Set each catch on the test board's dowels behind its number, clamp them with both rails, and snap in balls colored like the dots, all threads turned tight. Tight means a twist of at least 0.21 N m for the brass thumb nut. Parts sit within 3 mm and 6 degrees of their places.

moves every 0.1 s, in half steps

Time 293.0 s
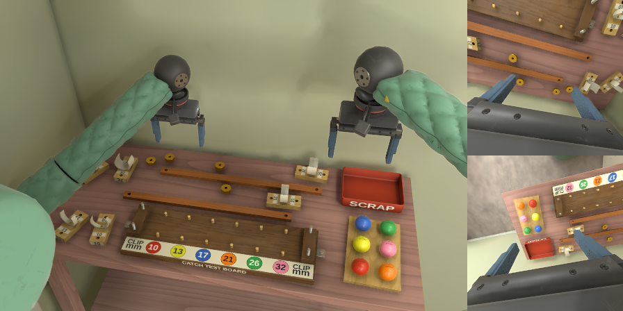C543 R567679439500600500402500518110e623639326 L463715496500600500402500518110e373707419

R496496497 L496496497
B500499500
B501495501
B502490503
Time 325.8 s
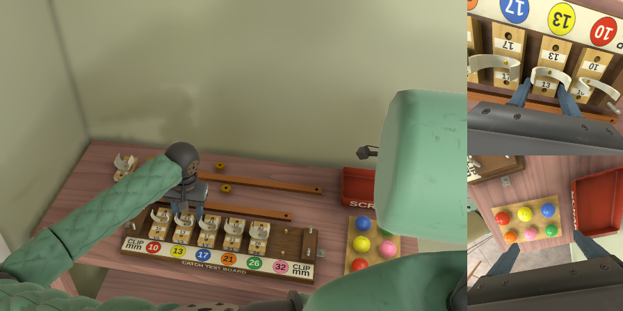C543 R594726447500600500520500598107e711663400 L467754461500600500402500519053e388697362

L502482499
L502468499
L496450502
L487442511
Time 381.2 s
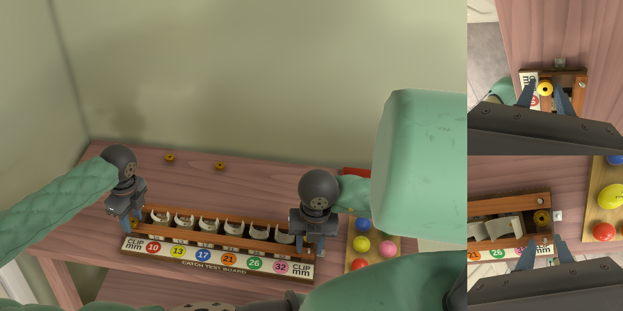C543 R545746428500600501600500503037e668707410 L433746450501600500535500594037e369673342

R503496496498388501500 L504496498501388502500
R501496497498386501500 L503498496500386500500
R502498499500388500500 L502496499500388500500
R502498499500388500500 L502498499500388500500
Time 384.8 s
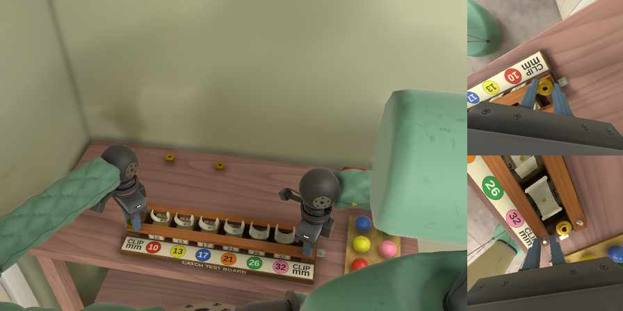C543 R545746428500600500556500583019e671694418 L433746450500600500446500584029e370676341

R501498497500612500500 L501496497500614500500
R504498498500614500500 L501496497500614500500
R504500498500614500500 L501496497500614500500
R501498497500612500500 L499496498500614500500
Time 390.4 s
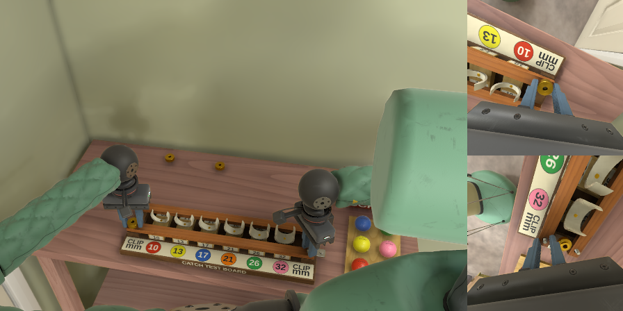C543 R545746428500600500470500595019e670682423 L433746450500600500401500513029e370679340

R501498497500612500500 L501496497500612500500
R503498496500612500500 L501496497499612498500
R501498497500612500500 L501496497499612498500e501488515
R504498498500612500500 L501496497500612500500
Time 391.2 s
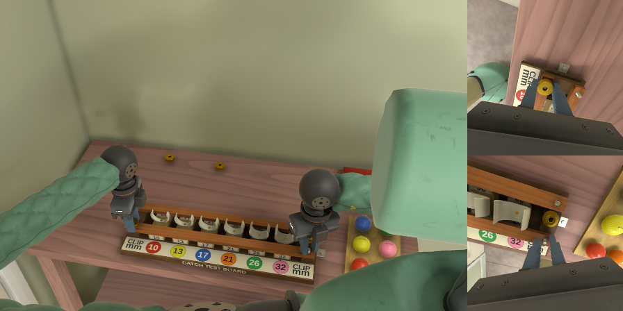C543 R545746428499600500598501521019e669704412 L433746450500600500522500598029e369673342

R501498497500614500500 L501496497500614500500
R501500497502614499500 L501496497500614500500
R501498497500612500500e479552470 L501496497500614500500e501492515
R504498498500612500500 L501496497500616500500
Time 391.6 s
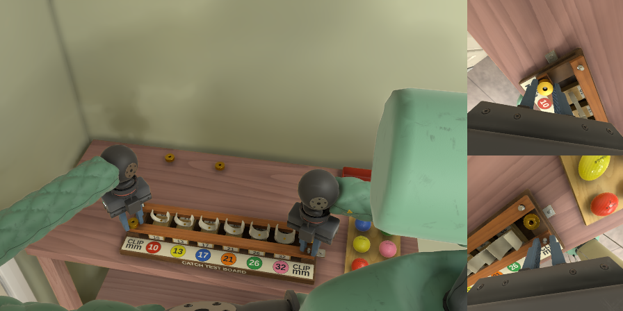C543 R545746428500600500580500440019e666716404 L433746450500600500587500549029e368671343

R504498498500610500500 L501496497500614500500
R501498497500602500500 L501496497502606499500
R501498497500568500500 L501496497502570499500
hold
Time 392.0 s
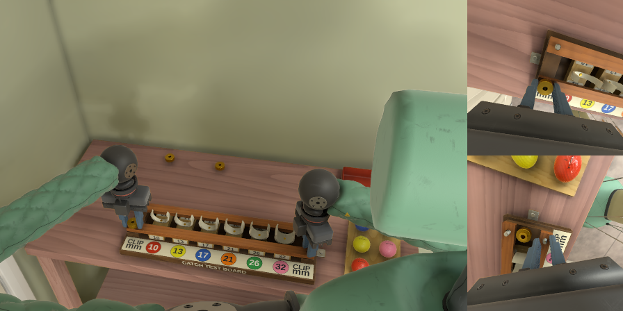C543 R545746428500600500524500403019e662727396 L433746450501600500599499483029e368669343

R502498499502504499500 L502496499501508502500
hold
hold
R501498497500496500518 L502496499500500500510
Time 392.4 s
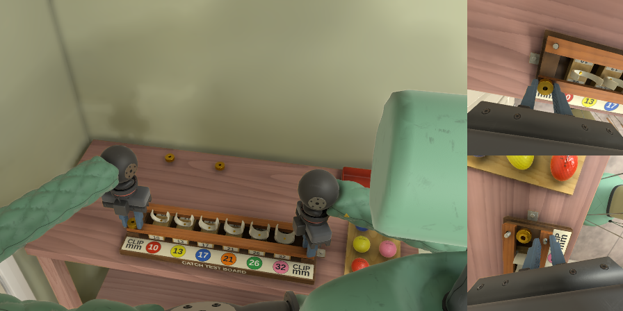C543 R545746428500600501522501402019e662727396 L433746450500600500598500480028e368669343

R501498497500486500500 L502496499500490500508
R504498498500454500500 L502496499500458500500
R504498498500418500500 L502496499501424502500
R502496499500400500500 L501498497501406502500
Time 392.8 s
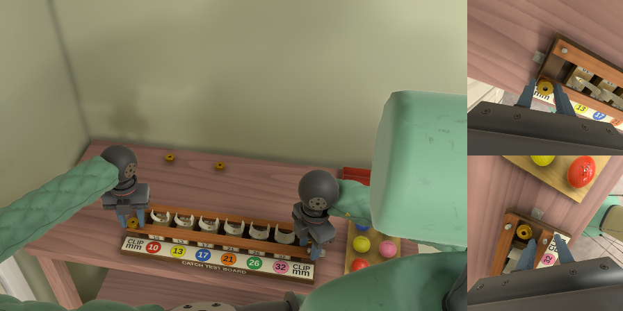C543 R545746428500600501553500415037e664722400 L433746450500600500599500511036e368670343

R502496499500394500500 L503498496500398500500e506512508
R502496499500392500500 L502496499500396500500
R502496499500390500500 L502496499500396500500
R503496496500390500500 L503496496500396500500
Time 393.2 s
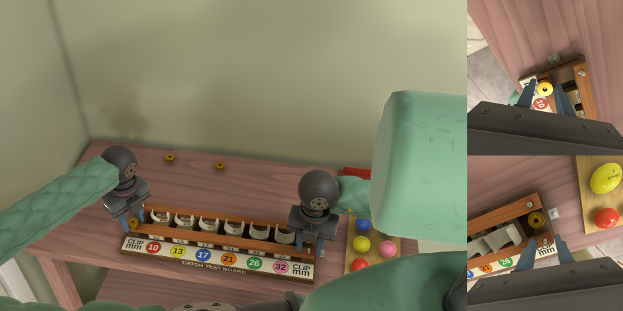C543 R545746428500600501598500478037e668710409 L433746450500600500565500576036e368672342

R501496497500398500482 L503496496500404500482
R501496497498438501500 L502496499500442500500
R502498499498488501500 L502498499500488500500
R504498498501542502500 L504496498500540500500
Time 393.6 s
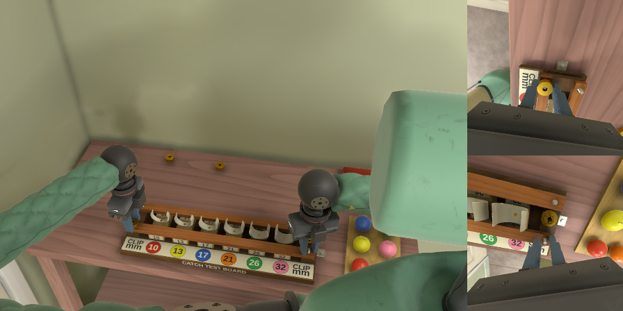C543 R545746428500600500597500523019e669703413 L433746450500600500528500596029e369673342

R503496496501582502500 L504494498500578500500
R501494497500600500500 L501492497500598500500
R501494497500606500500 L501492497500602500500e503490514
R501496497500608500500 L501492497500606500500e501486515
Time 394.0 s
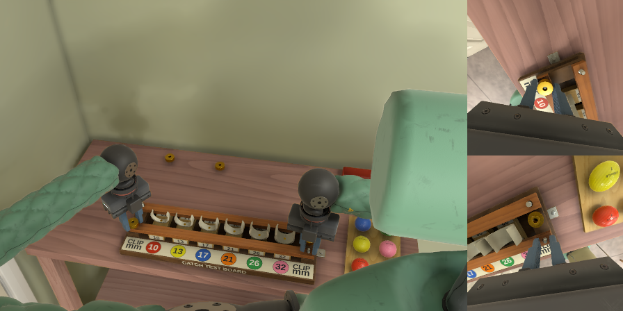C543 R545745428500600500590500457019e667713407 L433746450500600499580500560030e368671342

R504498498500608500500 L501492497502608499500
R504498498500608500500 L501494497503608501500
R501496497500600500500 L501494497501600502500
R501498497500566500500 L502494499500564500500
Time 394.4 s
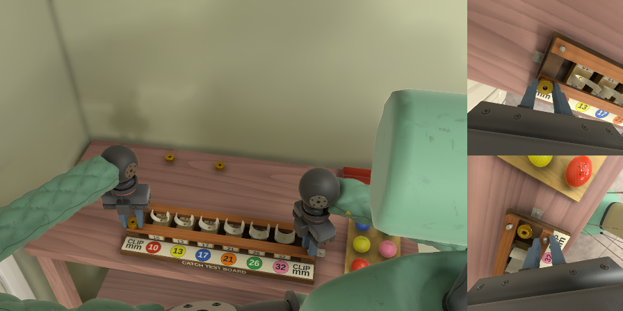C543 R545745428500600500534500406019e662725398 L433746450500600500599500489029e368669343

L502494499500524500500
L502494499500508500500
hold
hold
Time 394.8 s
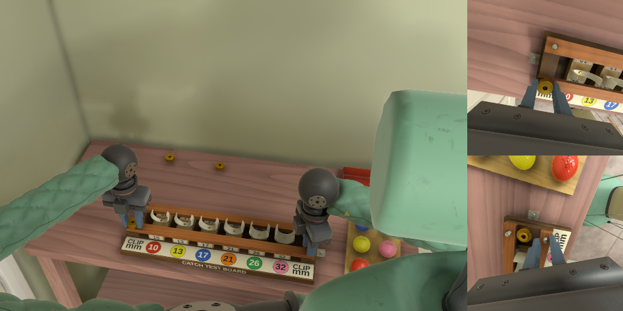C543 R545745428500600500524500403019e662727397 L433746450500600500598500479028e368669343

L501494497500502500511
hold
hold
hold
hold
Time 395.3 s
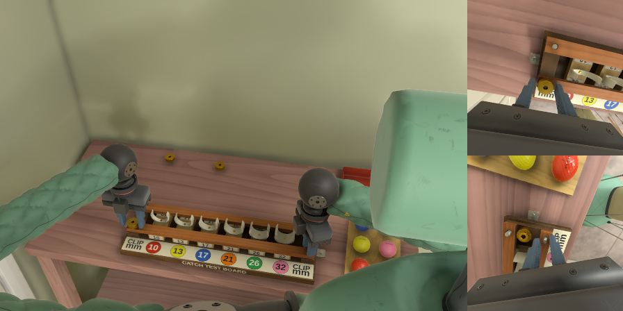C543 R545745428500600500524500403019e662727397 L433745450500600500598500479039e368669343

L502484499
L503470501500498500500
L504460507500488500500
L507460519500472500500
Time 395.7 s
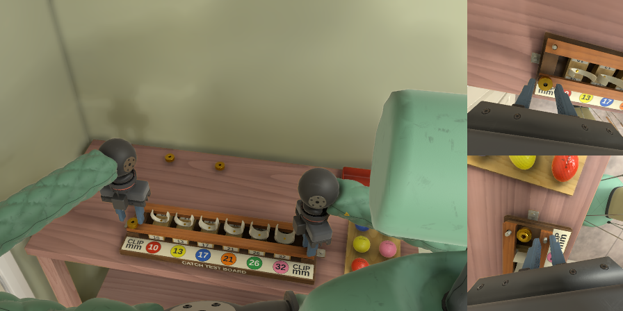C543 R545745428500600500524500403019e662727397 L433741451500600500598499482039e368667343

L511474539501446502500
L515488557501420502500
L519496569500402500500
L517498574500396500500
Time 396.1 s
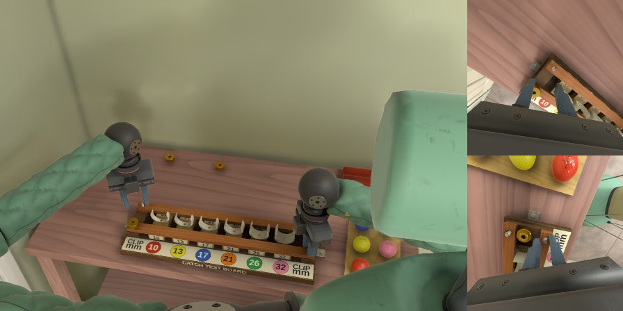C543 R545745428500600500524500403019e662727397 L435738462500600500594500535039e372672353

L518498576500390500500e544534572
L518496576501390502504
L517494574501390502500
L517494574501392502500
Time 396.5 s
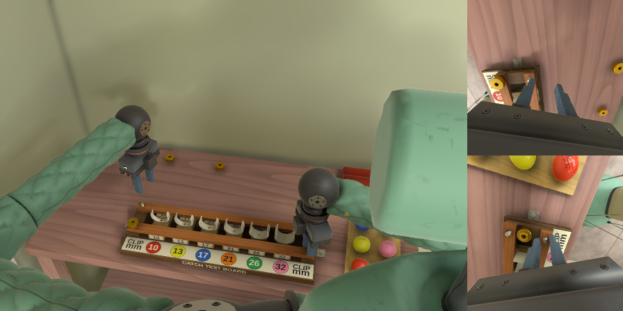C543 R545745428500600500524500403019e662727397 L438738479500600499539500592044e381679366

L518496576501390502500
L518498576501390502500
L519496578502390499500
L518496576501390502500
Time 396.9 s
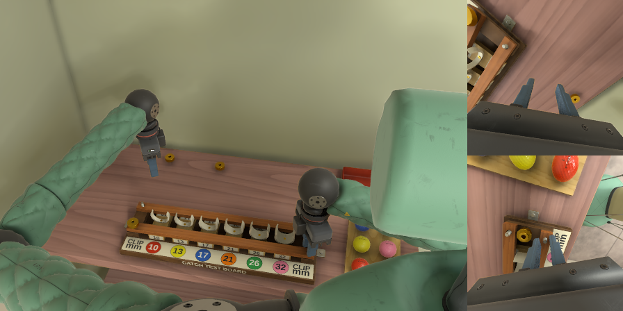C543 R545745428500600500524500403019e661727397 L441738494500600499470501595043e393686379

L518496576501390502500e571520572
L517498574501392502500e573516571
L518504576503390501500e579516570
L519518573501392502500
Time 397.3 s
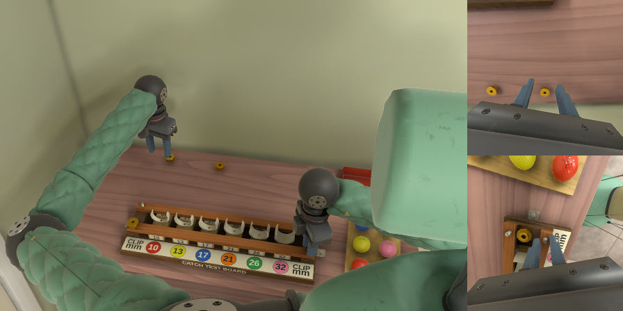C543 R545745428500600500524500403019e661727397 L445739513500600500406501534043e407689392

L515534566501404502500
L514548556501420502500
L509540536503446501500
L505524515503472501500
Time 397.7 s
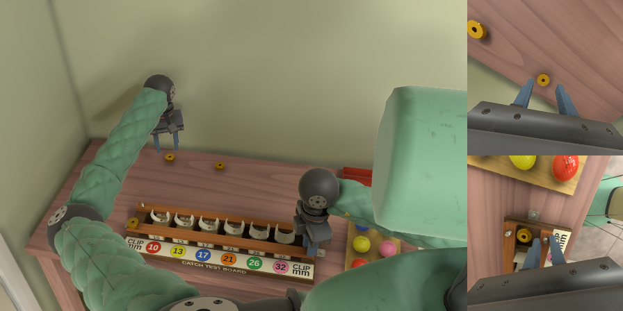C543 R545745428500600500524500403019e661726397 L448748525500600499403500476043e420694401

L501506502503490501500
L502498499
hold
L502496499500500500500
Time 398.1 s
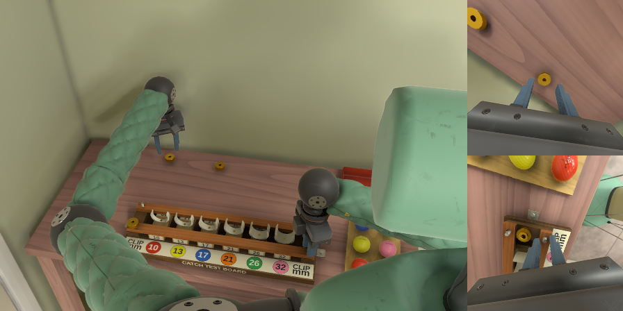C543 R545745428500600500524500403019e661726397 L448749526500600500404500472043e421694401

hold
hold
hold
hold
hold
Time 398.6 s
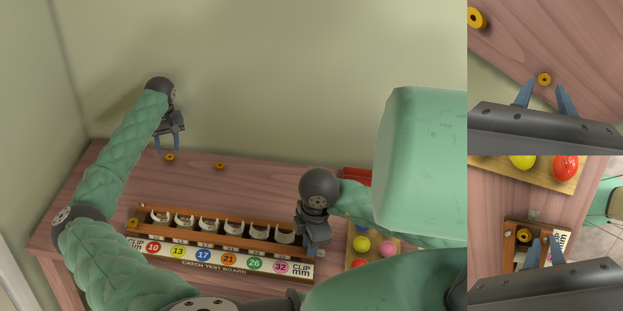C543 R545745428500600500524500403019e661726397 L448749526500600500404500471043e421694401

hold
L503496496
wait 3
L503504496
L505512497
L505526497
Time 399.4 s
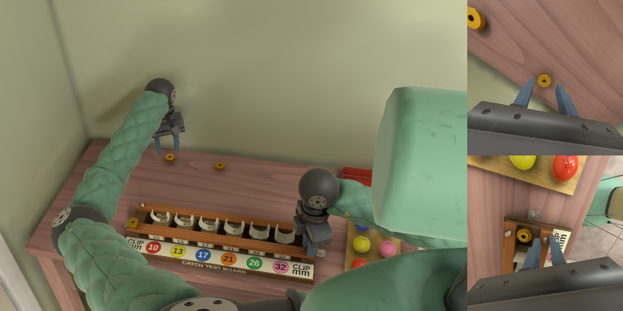C543 R545745428500600500524500403019e661726397 L448750526500600500404500471043e422695401

L504534498
L503530496
L504518498
L503508496
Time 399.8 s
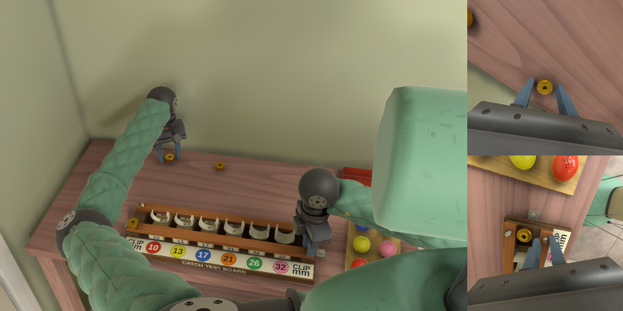C543 R545745428500600500524500403019e661726397 L448757526500600500404500471043e423697400

hold
hold
L502496499500500500476
hold
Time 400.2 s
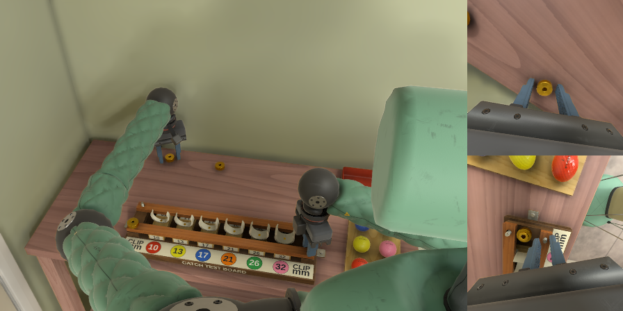C543 R545745428500600500524500403019e661726397 L448758525500600500404500471035e423698400

hold
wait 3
R504498498500500500521
hold
R501498497
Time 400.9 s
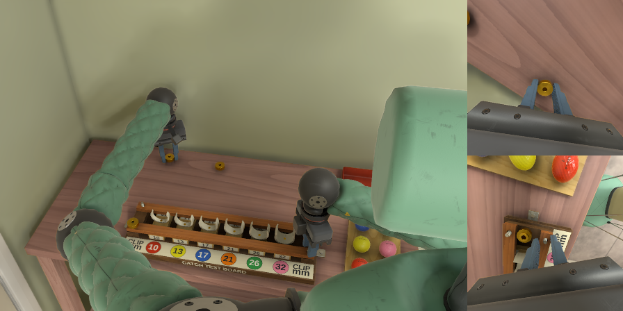C543 R545745428500600500524500403033e662726397 L448758526500600500404500471028e423698400

hold
hold
hold
R504490498 L499488494
R504478498e502480521 L493476490
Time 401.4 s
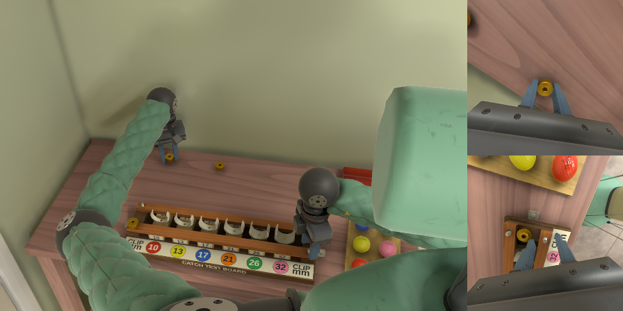C543 R545744428500600500524500403040e661726397 L448757525500600500404500472028e423698400

R500466500e506460539 L472452476e478482495
R499460503500498500500e503456543 L445422456
R489464514500484500500e493462539 L415398437
R475482535500462500500 L400392425
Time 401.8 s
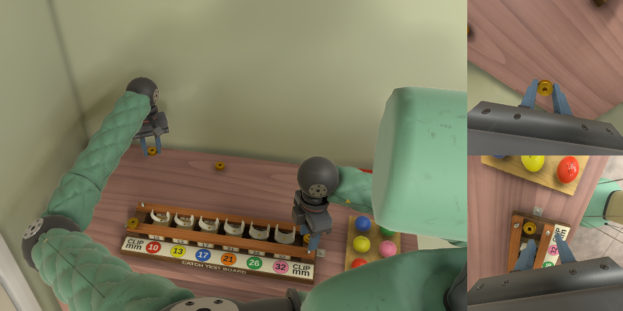C543 R543737430500600500532500405040e662718405 L435741515500600500404500471028e410693392

R458492563500438500500 L390400418
R444498590500414500500 L389418416
R436498605501402502500 L392444417
R434496606501400502500 L396472420
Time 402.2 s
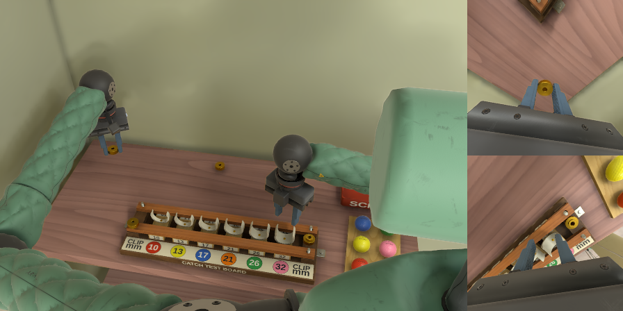C543 R531738450500600500582500442040e653707418 L411727499500600500404500472028e391686376

R437496603503402501504 L406490428e450480440
R438494600503402501500 L425494439
R439496597501404502500 L446494455
R438496600501406502500 L471494474
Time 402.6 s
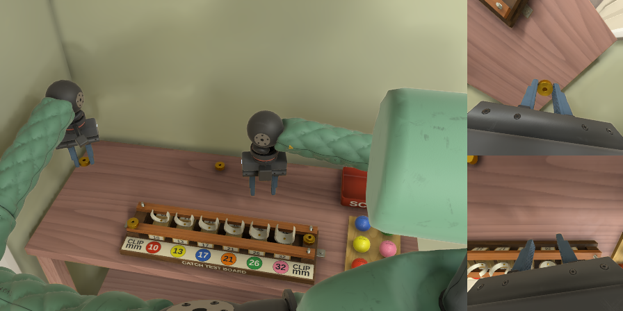C543 R516737472500600500599500511044e639692430 L396726487500600500404500472028e381682362

R440496599503406501500 L489494487
R439496597503406501500 L500496496
R438496595501406502500
R441504587501412502500e393436526
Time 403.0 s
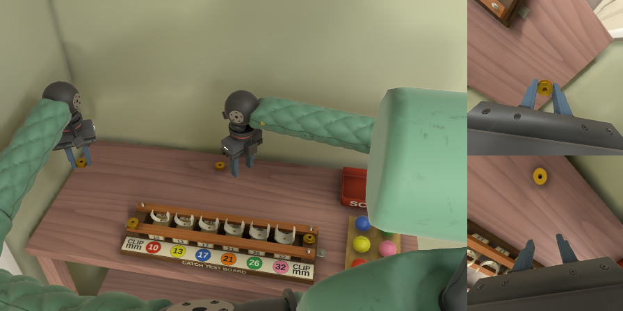C543 R504738491500600499575500566044e620680438 L395727487500600500404500471028e380682360

R444512586503414501500e386428523
R446520585503418501500e377452508
R447536582503420501500e361488491
R458546568503432501500
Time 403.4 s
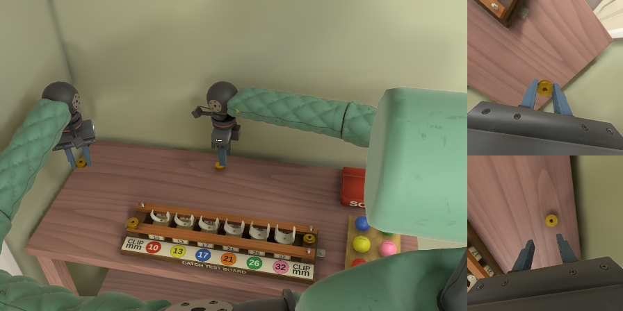C543 R491744511500600500517500599044e599669440 L395726487500600500404500471028e379682360

R473536545503454501500
R489520519501478502500
R499506503501492502500
R504500498
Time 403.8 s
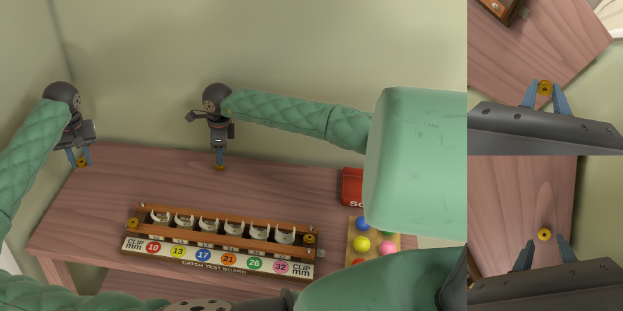C543 R488748516500600500501500600044e589670438 L395726487500600500404500472028e379682360

R501498497
hold
hold
hold
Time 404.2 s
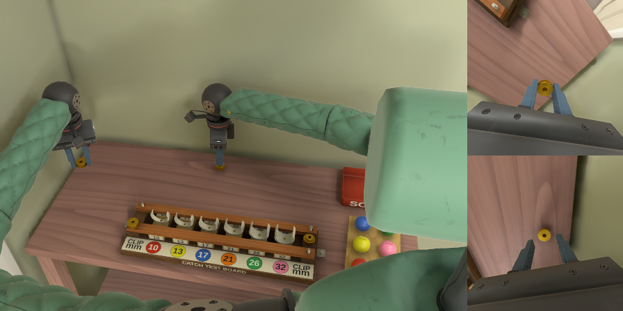C543 R488749516500600500501500600044e588670438 L395726487500600500404500471028e379682360

hold
hold
hold
R504504494
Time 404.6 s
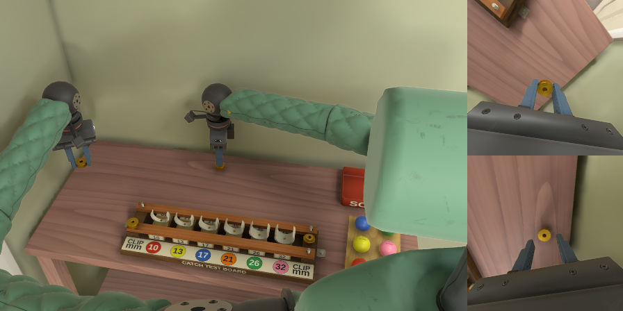C543 R488749516500600500501500600044e588670438 L395726487500600500404500471028e379682360

R503514492
R502526495
R501534497
R501532497
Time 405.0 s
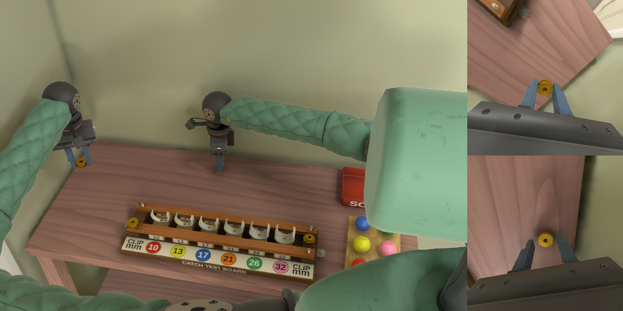C543 R488756516500600500501500600044e587673437 L395726487500600500404500471028e379682360

R503518496
R504506496
R505500497
hold
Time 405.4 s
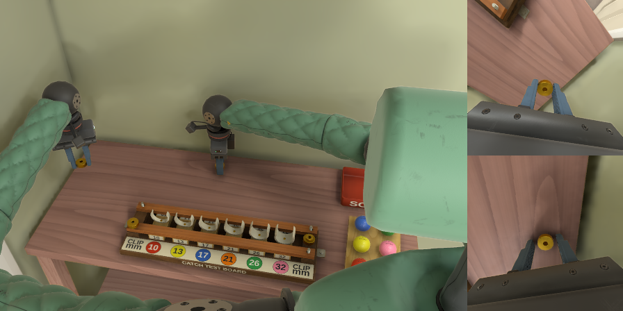C543 R488758516500600500501500600044e586675437 L395726487500600500404500471028e379682360

R501496497500500500476
R501496497
hold
hold
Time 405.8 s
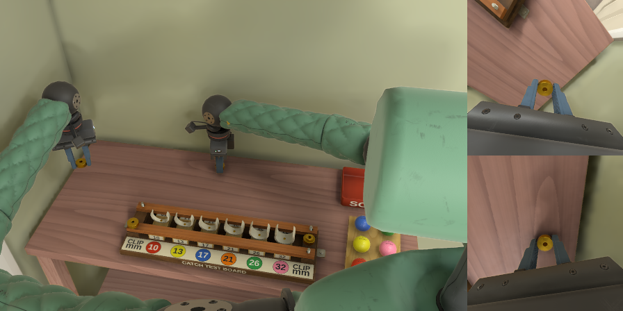C543 R488758516500600500501500600028e586675437 L395726487500600500404500471028e379682360

hold
hold
R503486496 L506494495500494500500
R505470493500496500500 L513494491500482500500
R516442483500484500500 L534496483500460500500
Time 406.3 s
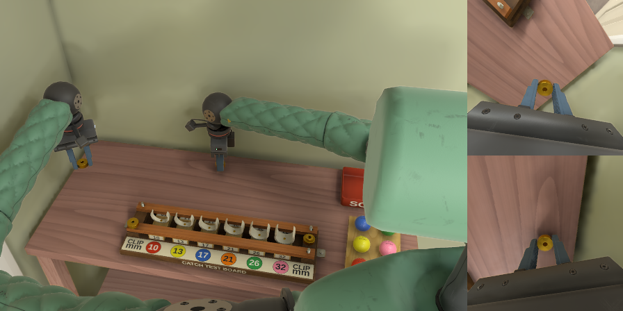C543 R488756515500600500500500600028e587674437 L396726486500600500406500466028e379682360

R527422469500468500500 L553496476500436500500
R544424449500448500500 L567496469500420500500
R558438433500430500500 L573494466500410500500
R567460424499418498500 L574498465500406500500
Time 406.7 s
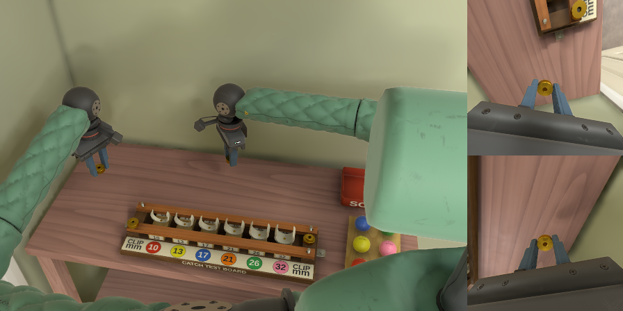C543 R497742506500600501465499594028e607667442 L409726481500600500438500422028e381688357

R569482419497414499500 L573502464500406500500e522538505
R570496416497412499500 L570514465500406500500e524542504
R574498414497408499500 L574530465500402500500
R576498411499404498500 L576546464499404498500
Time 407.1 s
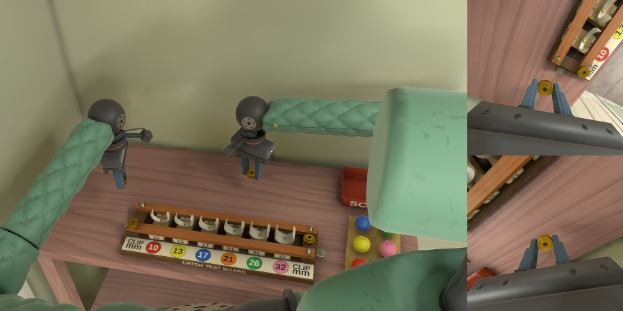C543 R511740488500600501415500553028e629664442 L424730473500600500504500400028e384697354

R576496411497402499500 L567552469500414500500
R580498405497398499500 L557554472500428500500
R584498403497396499500 L536538482500454500500
R584498403499396498500 L517518489500476500500
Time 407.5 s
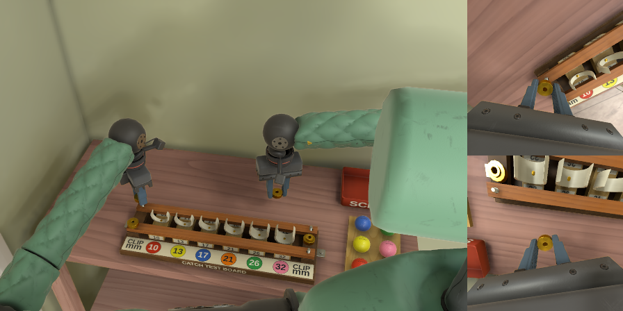C543 R530740467500600500403500474028e649661438 L436741468500600500554500416028e390708351

R584498403500396500500 L507502496
R579500407498400501500
R569500419497414499500 L502496499
R555502435499432498500
